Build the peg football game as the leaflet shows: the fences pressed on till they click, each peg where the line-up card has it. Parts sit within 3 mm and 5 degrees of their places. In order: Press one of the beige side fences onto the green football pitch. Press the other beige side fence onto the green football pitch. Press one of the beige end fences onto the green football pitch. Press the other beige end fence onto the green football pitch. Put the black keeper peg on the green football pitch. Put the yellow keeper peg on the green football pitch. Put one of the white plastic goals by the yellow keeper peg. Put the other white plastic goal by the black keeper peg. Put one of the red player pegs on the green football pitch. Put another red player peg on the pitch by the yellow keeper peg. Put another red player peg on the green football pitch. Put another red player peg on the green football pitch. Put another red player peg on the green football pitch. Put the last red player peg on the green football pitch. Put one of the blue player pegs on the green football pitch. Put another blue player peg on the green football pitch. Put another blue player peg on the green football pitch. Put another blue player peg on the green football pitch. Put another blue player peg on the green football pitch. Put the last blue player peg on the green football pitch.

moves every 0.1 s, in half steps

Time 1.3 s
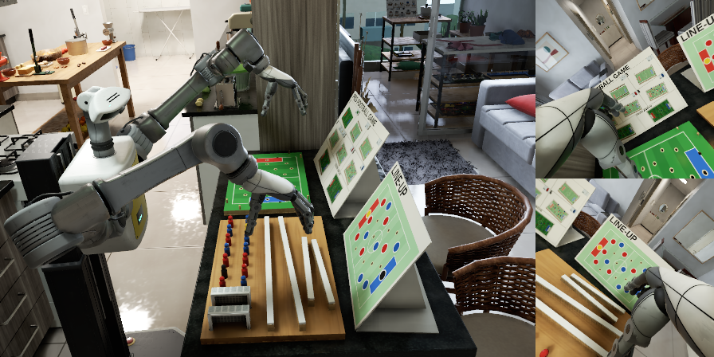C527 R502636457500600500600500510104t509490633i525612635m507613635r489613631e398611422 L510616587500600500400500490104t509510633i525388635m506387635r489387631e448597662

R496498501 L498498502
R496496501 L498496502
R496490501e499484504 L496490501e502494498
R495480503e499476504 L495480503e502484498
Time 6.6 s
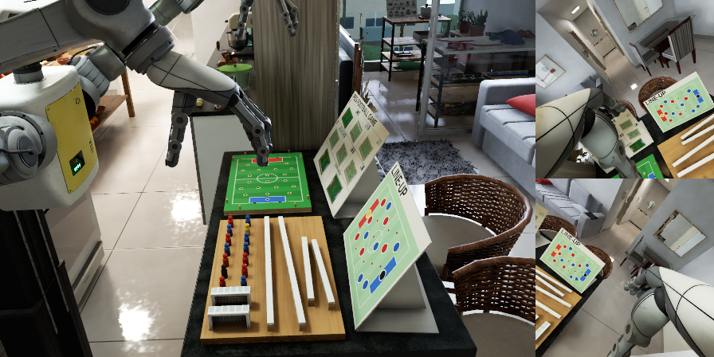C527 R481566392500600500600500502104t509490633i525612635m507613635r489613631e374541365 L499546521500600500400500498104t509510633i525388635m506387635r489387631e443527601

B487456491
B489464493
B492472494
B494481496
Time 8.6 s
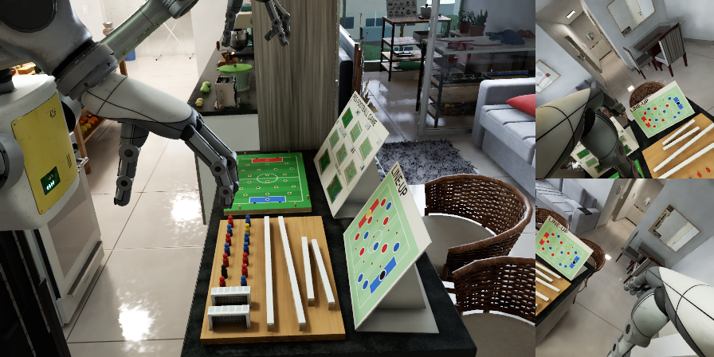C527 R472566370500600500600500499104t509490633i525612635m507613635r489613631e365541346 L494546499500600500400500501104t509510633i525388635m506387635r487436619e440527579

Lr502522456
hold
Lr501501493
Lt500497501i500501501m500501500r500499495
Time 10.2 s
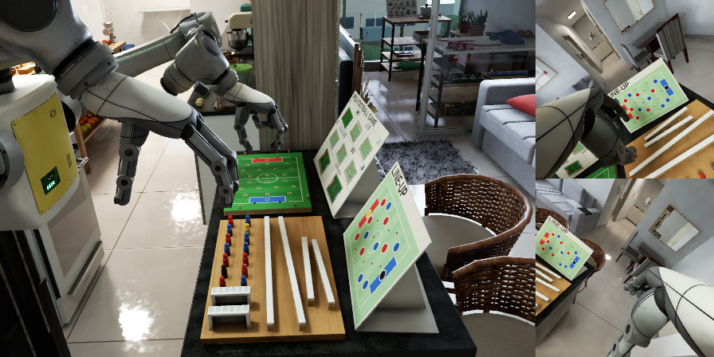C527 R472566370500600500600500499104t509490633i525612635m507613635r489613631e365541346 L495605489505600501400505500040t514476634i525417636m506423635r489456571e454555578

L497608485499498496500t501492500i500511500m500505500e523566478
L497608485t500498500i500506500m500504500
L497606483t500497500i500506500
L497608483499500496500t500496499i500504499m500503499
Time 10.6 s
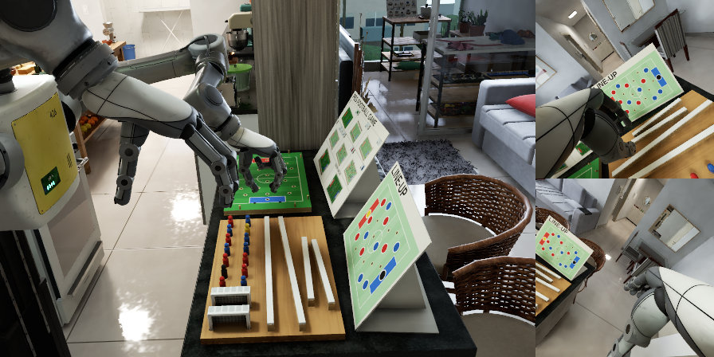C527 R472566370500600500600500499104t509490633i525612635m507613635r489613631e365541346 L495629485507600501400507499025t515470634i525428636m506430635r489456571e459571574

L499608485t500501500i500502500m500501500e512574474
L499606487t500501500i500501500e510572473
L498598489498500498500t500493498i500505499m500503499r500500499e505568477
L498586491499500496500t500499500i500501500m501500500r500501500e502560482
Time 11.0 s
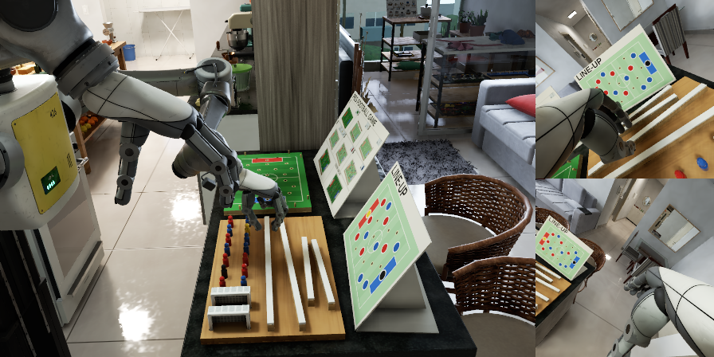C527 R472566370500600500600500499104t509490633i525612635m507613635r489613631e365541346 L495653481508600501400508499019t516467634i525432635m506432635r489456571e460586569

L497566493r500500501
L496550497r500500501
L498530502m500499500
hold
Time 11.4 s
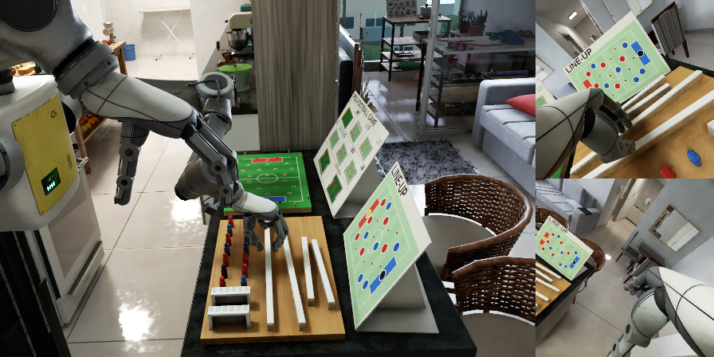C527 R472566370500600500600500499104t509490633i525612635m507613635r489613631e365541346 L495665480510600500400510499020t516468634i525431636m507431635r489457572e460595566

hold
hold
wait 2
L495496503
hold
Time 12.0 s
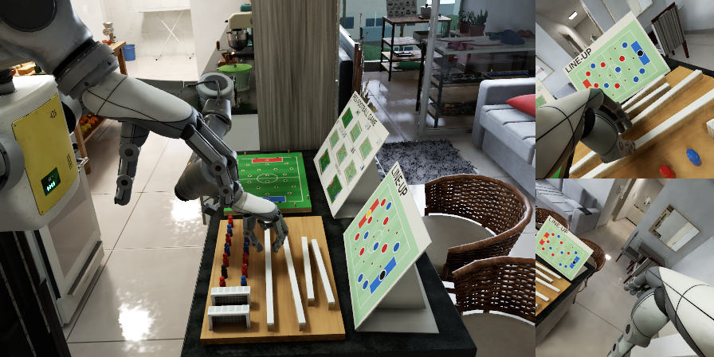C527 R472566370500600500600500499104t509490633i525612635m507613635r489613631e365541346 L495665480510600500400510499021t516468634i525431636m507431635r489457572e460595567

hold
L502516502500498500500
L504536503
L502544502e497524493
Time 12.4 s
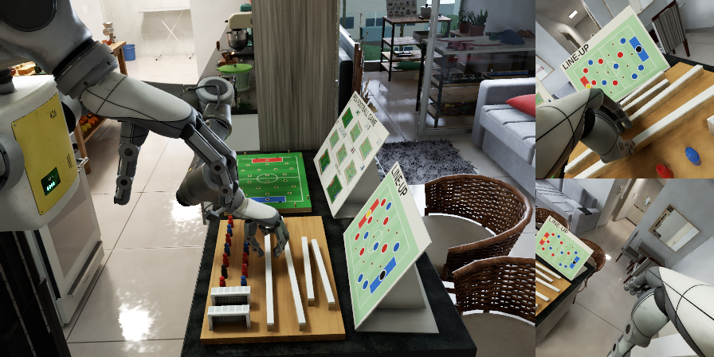C527 R472566370500600500600500499104t509490633i525612635m507613635r489613631e365541346 L496670480510600500400510498021t516468634i525431636m507431635r489457572e460598566

L500540502
L498528502
L495518503
L497508504
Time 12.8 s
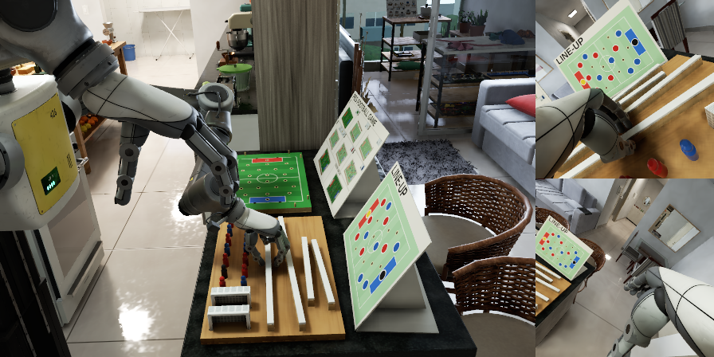C527 R472566370500600500600500499104t509490633i525612635m507613635r489613631e365541346 L496676480510600501400510498021t516468634i525431636m507431635r489457572e459602565

hold
L498498502
hold
Lt501493500i499507500m499508500
Lt501492500
Lt501493500
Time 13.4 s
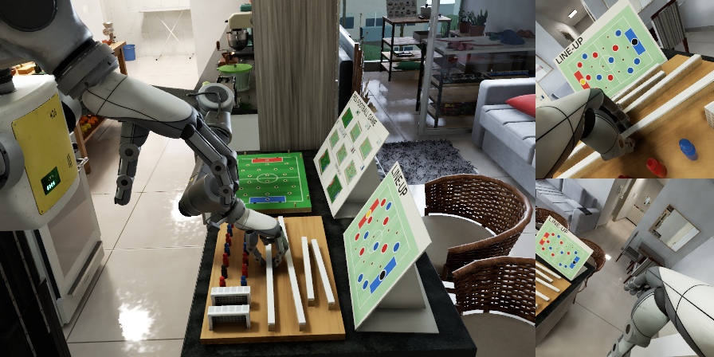C527 R472566370500600500600500499104t509490633i525612635m507613635r489613631e365541346 L496676480510600500401510498012t516464634i525436636m506436636r489457572e459602565

Lt501491500i500504500m500504500
Lt502488499i500505499m500505499
Lt503485497i500506497m500507498
Lt503483495i500507497m500508497
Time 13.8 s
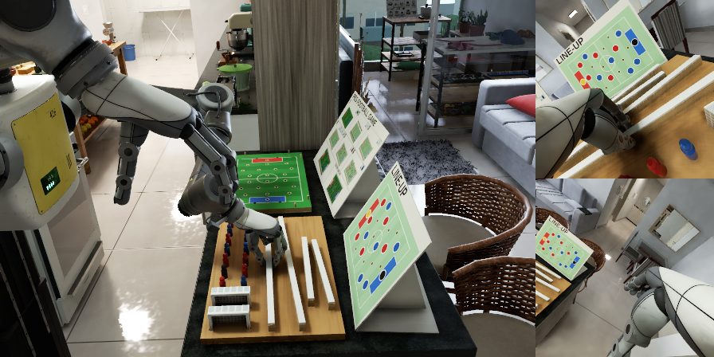C527 R472566370500600500600500499104t509490633i525612635m507613635r489613631e365541346 L496676480510600500401510498010t516463636i526437636m507437637r489457572e459602565

Lt504482493i499508496m500509495
Lt503485494i498510496m500510494
hold
hold
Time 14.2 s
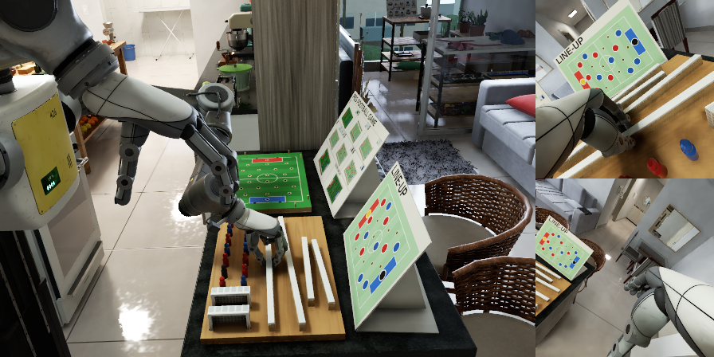C527 R472566370500600500600500499104t509490633i525612635m507613635r489613631e365541346 L496676480510600500400510498009t516463635i526438635m508438635r489457572e459602565

hold
L497466504
L498434508e506456509
L499420526e503444527
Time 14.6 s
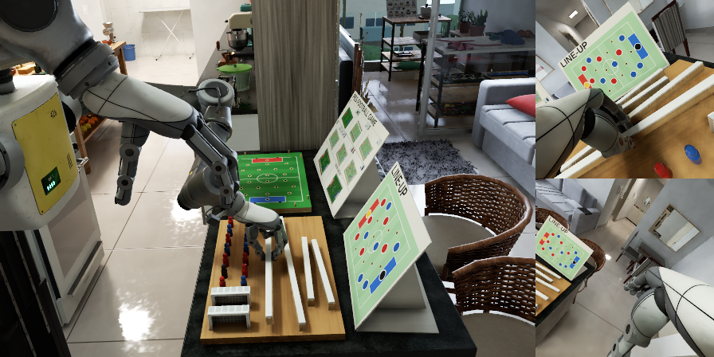C527 R472566370500600500600500499104t509490633i525612635m507613635r489613631e365541346 L496669480510600500401510498009t516464635i526439635m508438635r489457572e460598566

L502420551e496440550
L504438578500500502500
L508460600499502504500
L508480610e463472599
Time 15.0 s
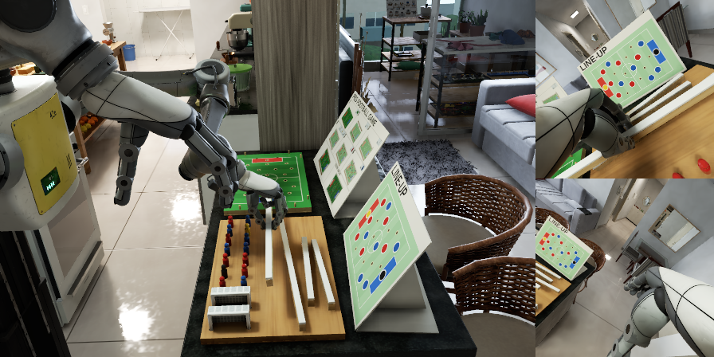C527 R472566370500600500600500499104t509490633i525612635m507613635r489613631e365541346 L497656496509600500400509498009t516464635i526439635m508438635r489457572e456587583

L507492612502500502500e458476591
L506498609502500502500e455482587
L504500609e448482585
L499500610499500504500
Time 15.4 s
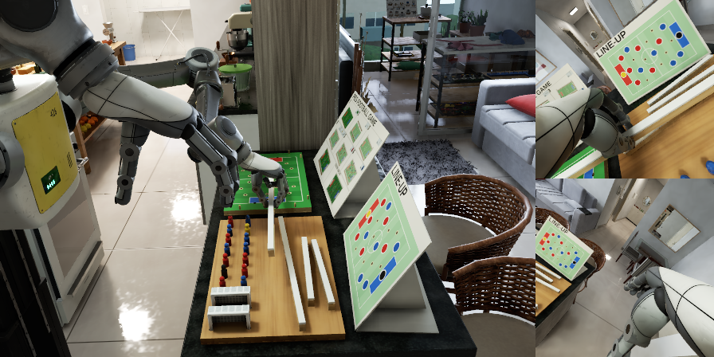C527 R472566370500600500600500499104t509490633i525612635m507613635r489613631e365542345 L499656520508600500400508499009t516464635i526439635m508438635r489457572e446583603

L493498611499500504500
L487500612
L479502610502500502500e431480567
L474500607501500504500e425476566
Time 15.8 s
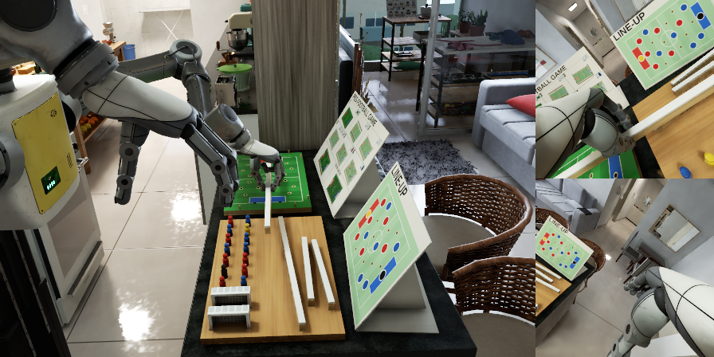C527 R472566371500600500600500499104t509490633i525612635m507613635r489613631e365541345 L496656544505600500400505499009t516464635i526439635m508438635r489457572e430579620

L468500606e420476561
L460502602500500502500e417476554
L452500600500500502500e412476549
L447500597499500504500e409474544
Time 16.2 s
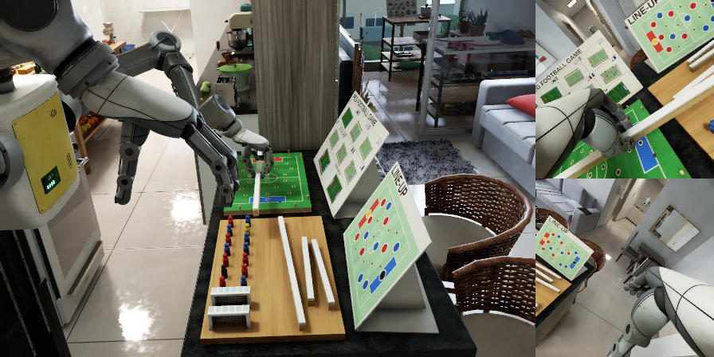C527 R472566370500600500600500499104t509490633i525612635m507613635r489613631e365541346 L488656566504600500400504500009t516464635i526439635m508438635r489457572e410574633

L444500594e411474535
L440502592e410474528
L438506591502500502500e412472522
L438514589501500504500
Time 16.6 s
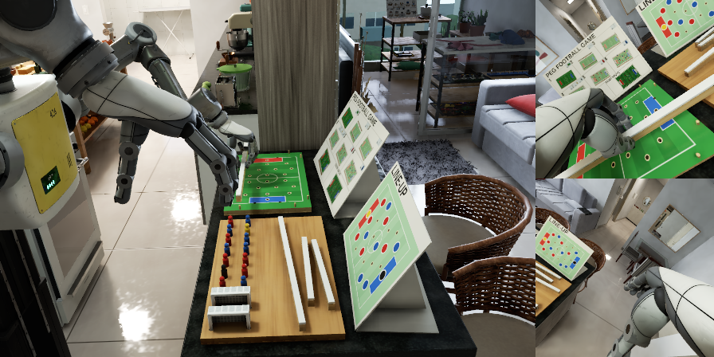C527 R472566371500600500600500499104t509490633i525612635m507613635r489613631e365541346 L475657587502600501400502500009t516464635i526439635m508438635r489457572e389567640

L441520586
L452532572500500502500
L464540554
L477544530500500502500
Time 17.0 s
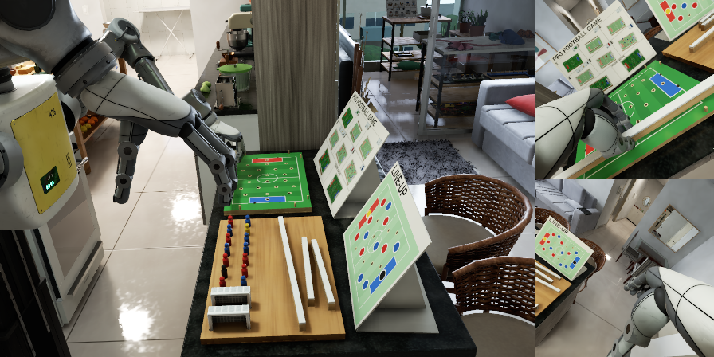C527 R472566371500600500600500499104t509490633i525612635m507613635r489613631e365541346 L464664602501600500400501500009t516464635i526439635m508438635r489457572e377564642

L489540514
L495522505
hold
hold
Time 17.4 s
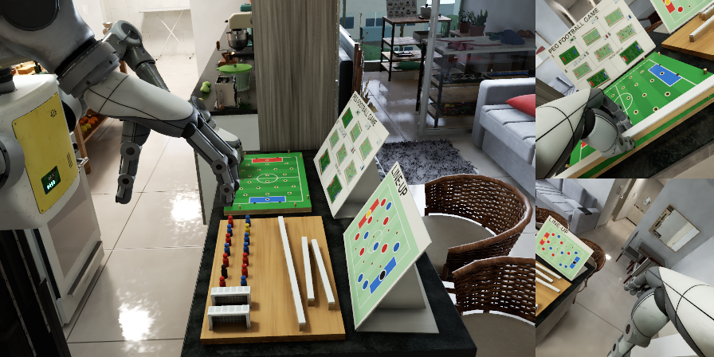C527 R472566371500600500600500499104t509490633i525612635m507613635r489613631e365541346 L463670605500600500400500500009t516464635i526439635m508439635r489457572e378566642

hold
L498498500
hold
L500500498
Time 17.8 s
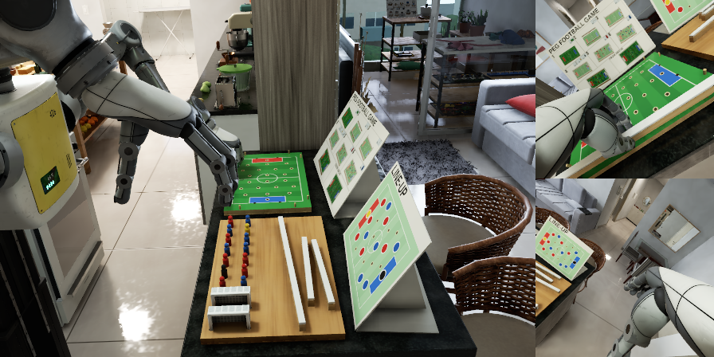C527 R472566371500600500600500499104t509490633i525612635m507613635r489613631e365541346 L463670604500600500400500500009t516464635i526439635m508439635r489457572e378566642

L500500498
hold
hold
hold
L496500497500498500500
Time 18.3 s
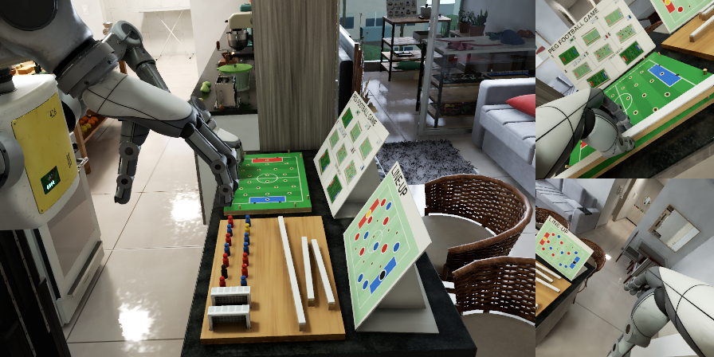C527 R472566371500600500600500499104t509490633i525612635m507613635r489613631e365541346 L463670604500600500400500500009t516464635i526439635m508439635r489457572e378567642

L496500497500494500500
L496502497
L496504499
L498506500
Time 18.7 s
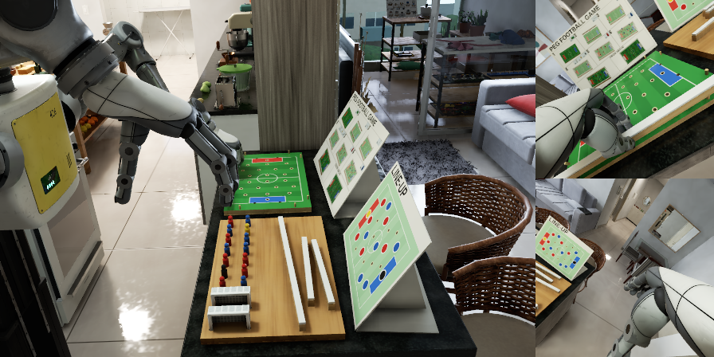C527 R472566371500600500600500499104t509490633i525612635m507613635r489613631e365541346 L463671604500600500400500497009t516464635i526439635m508439635r489457572e379567642

L498508500
L498508500
L498508500
L496506499
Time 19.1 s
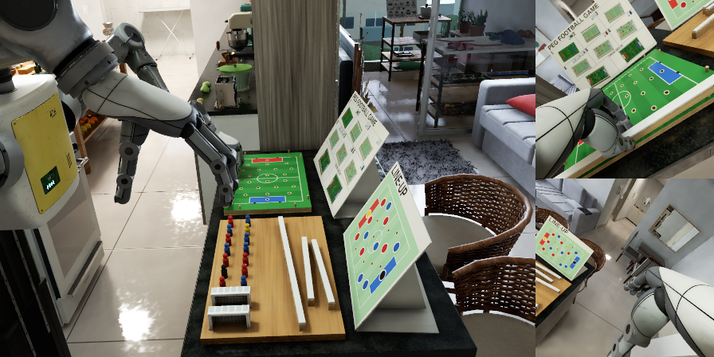C527 R472566371500600500600500499104t509490633i525612635m507613635r489613631e365541346 L463673604500600500400500497009t516464635i526439635m508439635r489457572e380569642

hold
hold
L498498500
Lt501489497i499502500m499503499r500500499
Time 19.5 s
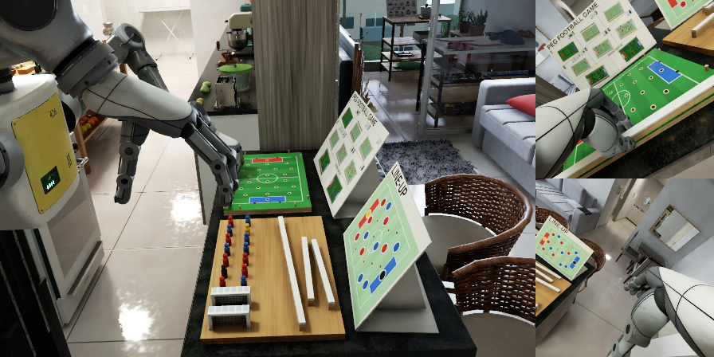C527 R472566371500600500600500499104t509490633i525612635m507613635r489613631e365541346 L463674604500600500400500497009t516464635i526439635m508438635r489457572e380569642

L498506500t503471489i498510496m498511495r500500497
L498512500t506456477i496519491m498519489r500500497
L498516500t507452472i495523489m498523487r500500497
L498516500t507452472r500500497
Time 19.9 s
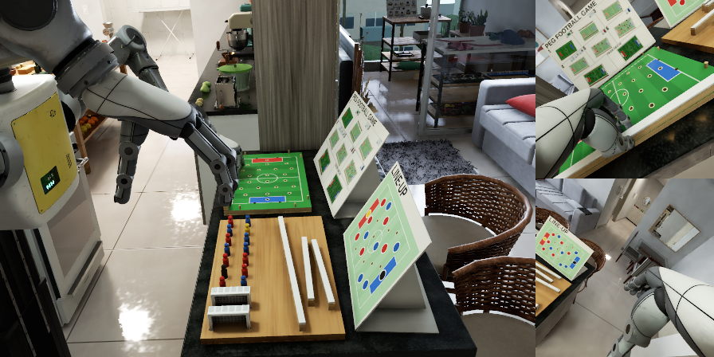C527 R472566371500600500600500499104t509490633i525612635m507613635r489613631e365541346 L463676604500600500400500497007t516462635i528440635m505439634r489457568e381570642

L498520500t507452473i495521490r500500497
L498526500t507452473r500500497
L498526500t507452472i493520490r500499497
Lt507452472i495521490r500499497
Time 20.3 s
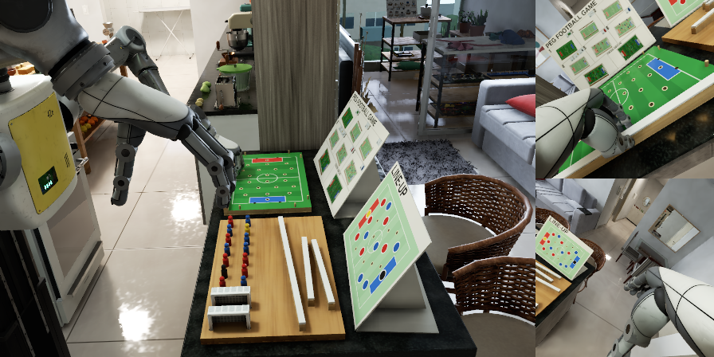C527 R471566370500600500600500499104t509490633i525612635m507613635r489613631e365540346 L463676604500600501400501497007t516462635i529440634m507439634r489456564e382571643

Lt507452472m498521488r500499497
Lt507452472i490518491
Lt507451472i489517492m498520490r500499498
L496510499t507451472
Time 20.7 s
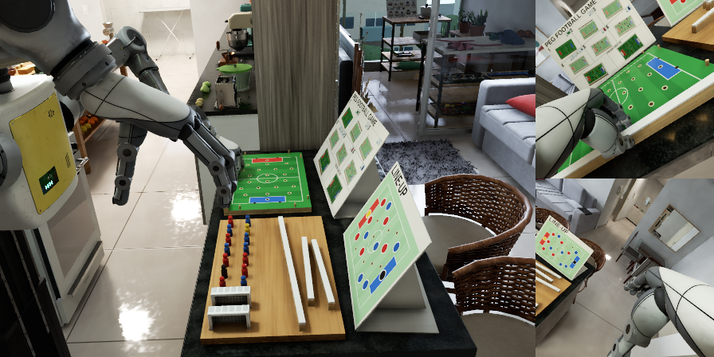C527 R472566370500600500600500499104t509490633i525612635m507613635r489613631e365540346 L463677604500600501400500497007t516462635i525439635m507439633r489455561e382572643

L498502500t507452472i494521490r500498499
L498496500t507452473
L498492500498500500500t507452472
L498492498t507452472
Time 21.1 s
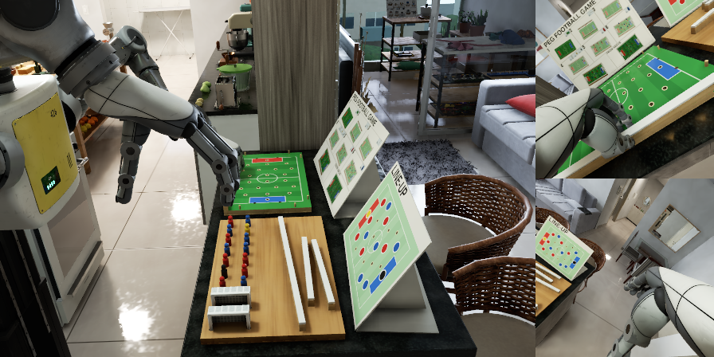C527 R472566371500600500600500499104t509490633i525612635m507613635r489613631e365540346 L463677604500600500400500498007t516463635i529440635m506439634r489453560e381571642

Lt507452472
Lt507451472
Lt508451472
Lt505462482i494516493m499516492
L498496498t501486496i497505498m500506498
L498498498t500501500i500499500m500500501
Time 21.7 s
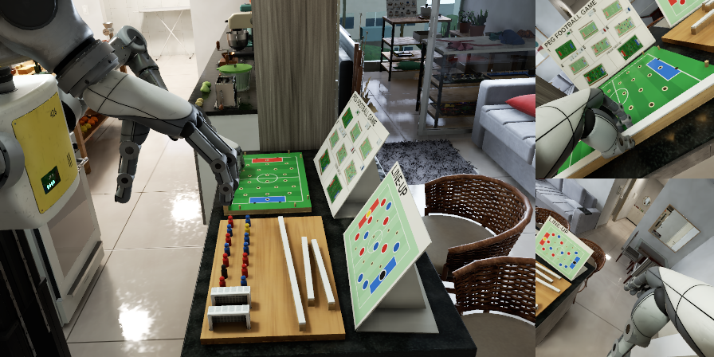C527 R472566371500600500600500499104t509490633i525612635m507613635r489613631e365541346 L463676604500600500400500497009t516464635i528439635m507439634r489453560e381571643

Lm500499500
Li501499500
Lt500499499m500499499
Lt500501499i501497499m500497499
Lt499505499i500493500m500492500r500501503
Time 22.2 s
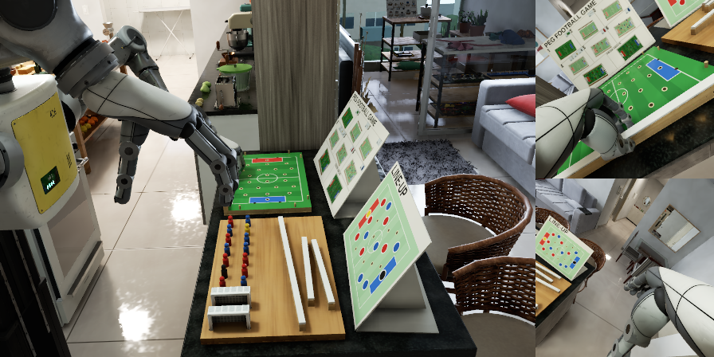C527 R472566371500600500600500499104t509490633i525612635m507613635r489613631e365541346 L463676604500600500400500498013t516466635i529437634m507436634r489453560e381571643

Li498493501m500493501r500503506
L496500501t500502500i497497501m500497501r500503507
Lt500499500r500502507
Lt500498500
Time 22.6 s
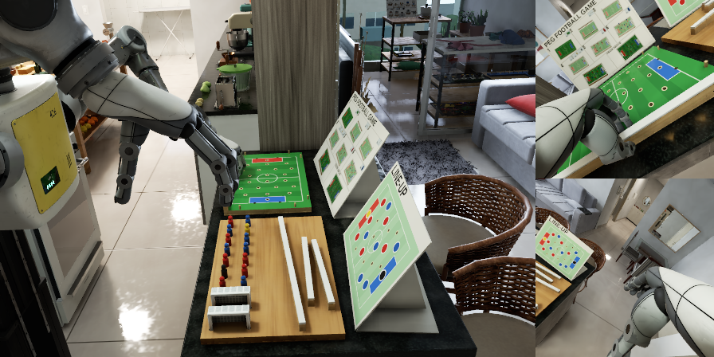C527 R472566371500600500600500499104t509490633i525612635m507613635r489613631e365541346 L463677604500600500400500497023t515470634i527431635m507430635r489457568e381571643

Li499500500r500500503
Lt500499500
hold
L498482500
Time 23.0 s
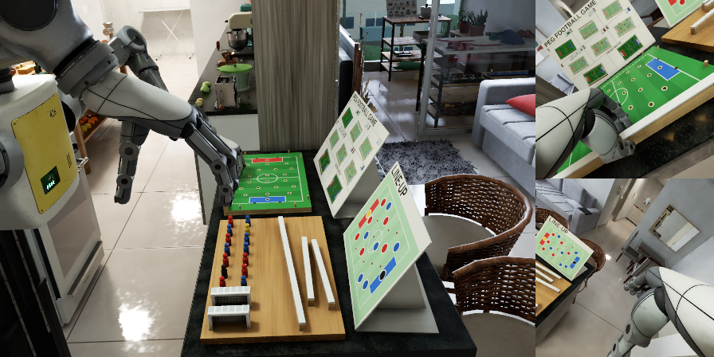C527 R472566371500600500600500499104t509490633i525612635m507613635r489613631e365541346 L463676604500600500400500498021t515468634i526431635m507430635r489457571e381571643

L498452498
L510434484
L527432461500500498500
L544444438501500496500e540494494
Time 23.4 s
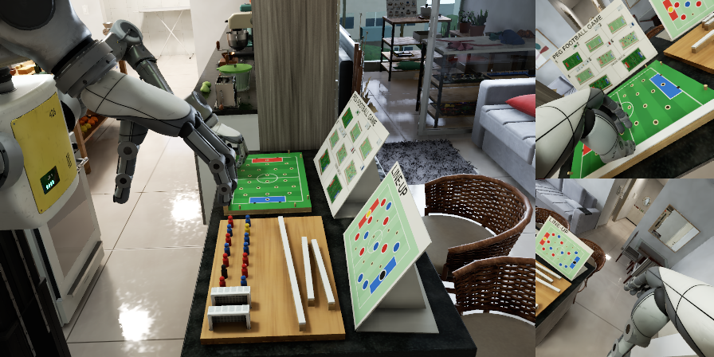C527 R472566371500600500600500499104t509490633i525612635m507613635r489613631e365541346 L467663598501600500400501497021t515468634i526431635m507430635r489457571e379566642

L557464424501500496500
L564480417501500496500
L565490415501500496500
L563492415501500494500
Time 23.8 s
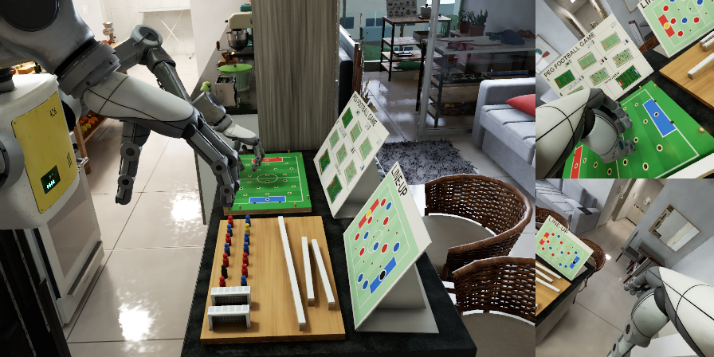C527 R473566371500600500600500499104t509490633i525612635m507613635r489613631e365541346 L482659580503600500400503497021t515468634i526431635m507430635r489457571e396570639

L559496414499500494500
L557496414499498494500e595528456
L553498411501500494500
L550498406501500494500
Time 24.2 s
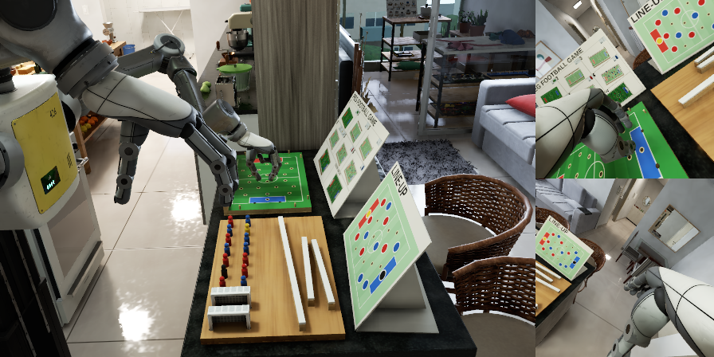C527 R472566371500600500600500499104t509490633i525612635m507613635r489613631e365541346 L495659561507600500400507497021t515468634i526431635m507430635r489457571e416577630

L545498403499498494500
L537498401499498494500e581530433
L531498402501500494500e578522430
L525496399501500494500e573522425
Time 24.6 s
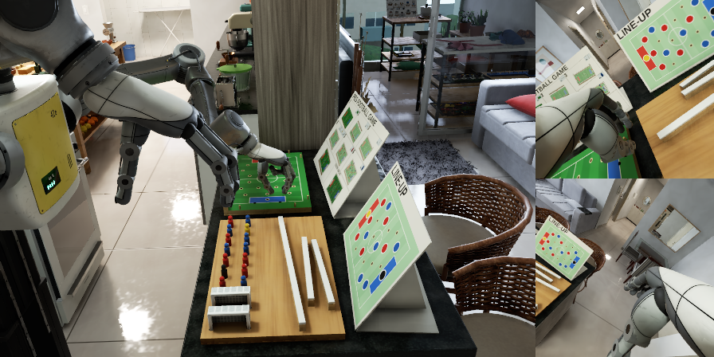C527 R472566370500600500600500499104t509490633i525612635m507613635r489613631e365541346 L504659539511599501401511496021t515468634i526431635m507430635r489457571e434583617

L520498396499498494500e565524424
L511498396499498494500e562526419
L508498395501498494500e559522412
L504498395501498494500e554520409
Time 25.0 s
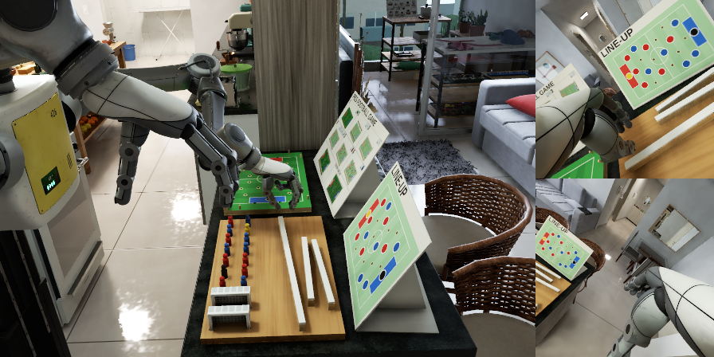C527 R472566370500600500600500499104t509490633i525612635m507613635r489613631e365541346 L507659515514599501401514494021t515468634i526431635m507430635r489457571e448587599

L499498396499498494500e545524409
L499500396e540522406
L497504395499498496500e535524403
L497508405501498494500e528522404
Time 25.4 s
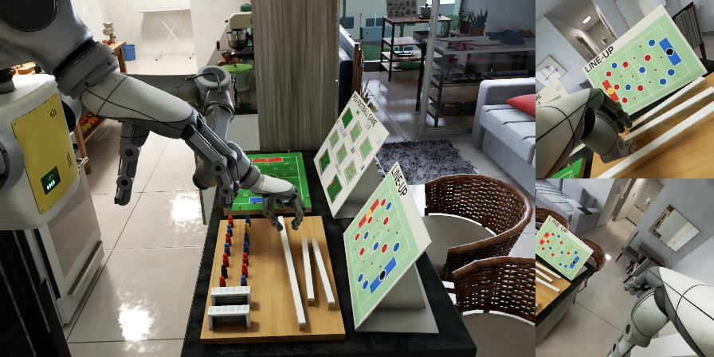C527 R472566370500600500600500499104t509490633i525612635m507613635r489613631e365541346 L508659492518598501402518493021t515468634i526431635m507430635r489457571e458592578

L498512420e520522416
L498518440499500496500e512522435
L498522461e505522454
L496520479e502520472
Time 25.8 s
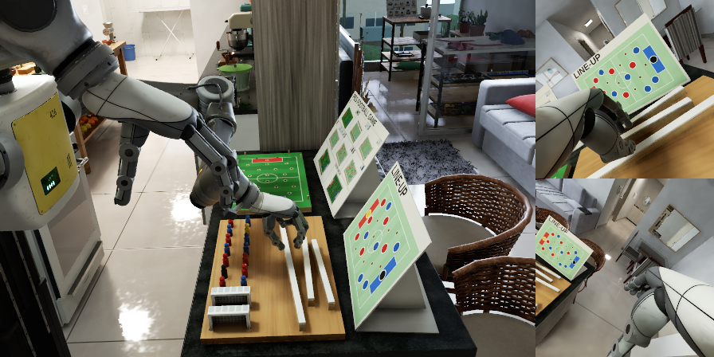C527 R472566370500600500600500499104t509490633i525612635m507613635r489613631e365541346 L508664479520598502402520492021t515468634i526431635m507430635r489457571e460596563

Le501510486
hold
L497498504500500500500
hold
hold
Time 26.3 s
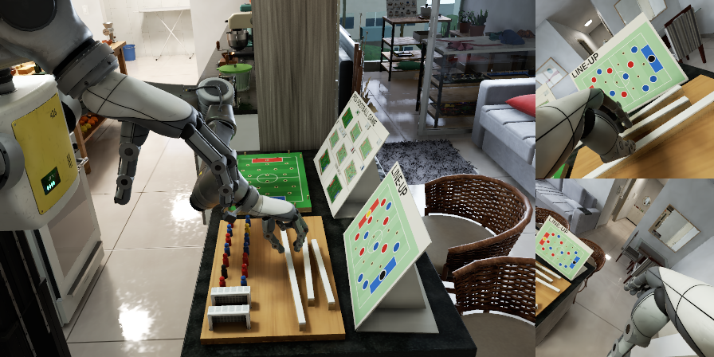C527 R472566370500600500600500499104t509490633i525612635m507613635r489613631e365541346 L508665479520598502402520492021t515468634i526431635m507430635r489457571e461597562

hold
hold
L499496504
hold
L497498504
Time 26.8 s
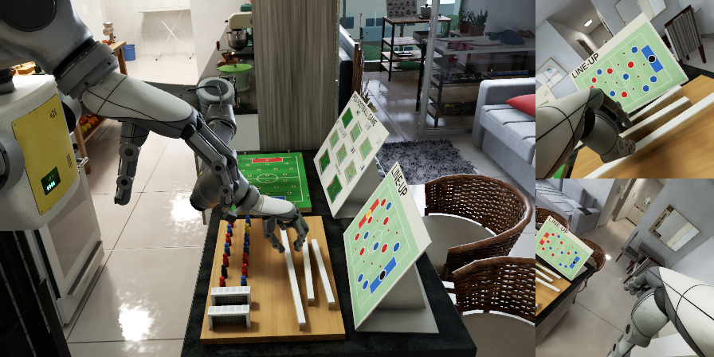C527 R472566370500600500600500499104t509490633i525612635m507613635r489613631e365541346 L508665479520598502402520492021t515468634i526431635m507430635r489457571e461597562

hold
hold
L499516504
L501534504
L500542502
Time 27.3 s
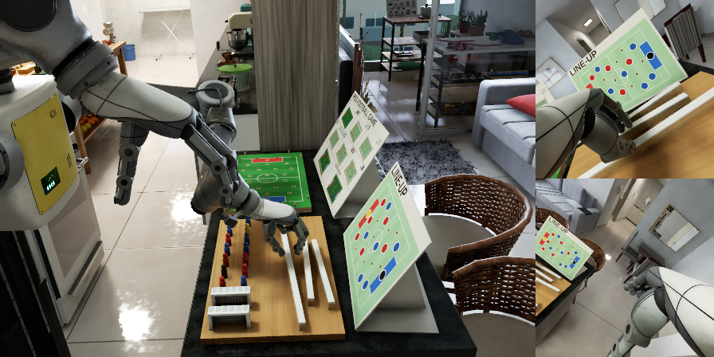C527 R472566370500600500600500499104t509490633i525612635m507613635r489613631e365541346 L509669479519598502402519492021t515468634i526431635m507430635r489457571e460600562

L498540502
L497530504
L497516504
L498506502
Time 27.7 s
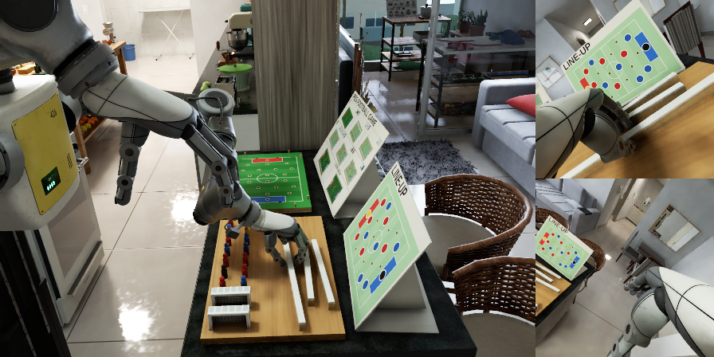C527 R472566370500600500600500499104t509490633i525612635m507613635r489613631e365541346 L509676479519598502402519492021t515468634i526431635m507430635r489457571e459605561

hold
hold
Lt501493500i499507500m500508500
Lt501492500
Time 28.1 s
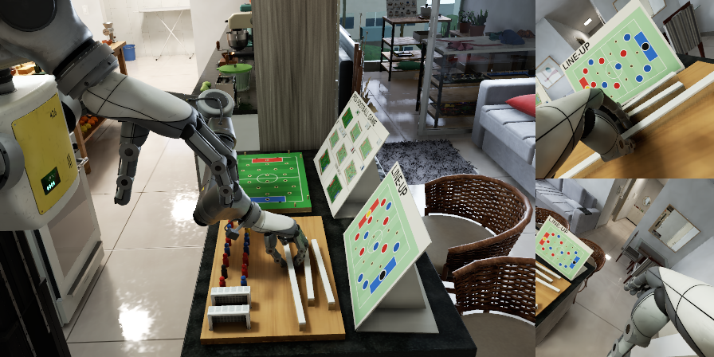C527 R472566370500600500600500499104t509490633i525612635m507613635r489613631e365541346 L509676479520598502402520492014t516465634i525435636m507435635r489457571e459605561

Lm500506500
Lt501491500i500504500m500504500
Lt502488498i500506499m500506499
Lt503486497i499508498m499507498
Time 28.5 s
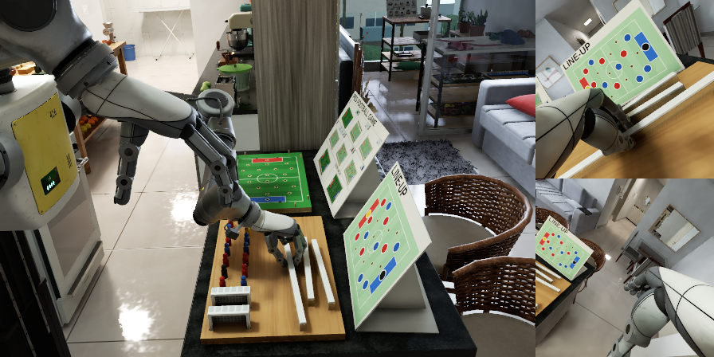C527 R472566370500600500600500499104t509490633i525612635m507613635r489613631e365541346 L509676479520598502402520492010t516463636i526437636m507437637r489457571e459605561

Lt503484495i498509497m499509496
Lt504482493i498511496m499510495
Li498512495m500511494
hold
